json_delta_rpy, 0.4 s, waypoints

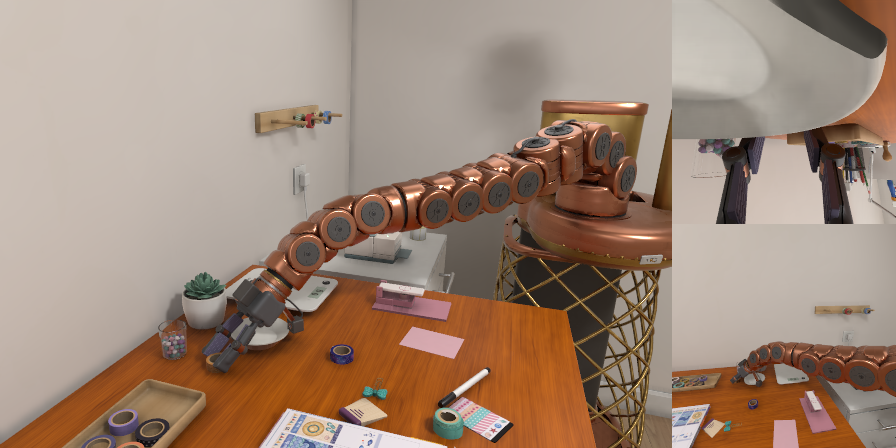R 736 -627 21, 60 -42 -68, 57 82 0, 37. Camera 1359 -206 474, -90 -31 -29, -33 94 1

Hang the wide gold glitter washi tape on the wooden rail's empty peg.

{"arm": {"position": {"x": -67.0, "y": 13.2, "z": 129.9}, "rotation": {"roll": -9.5, "pitch": 6.8, "yaw": 3.8}, "grip": 0.33}}
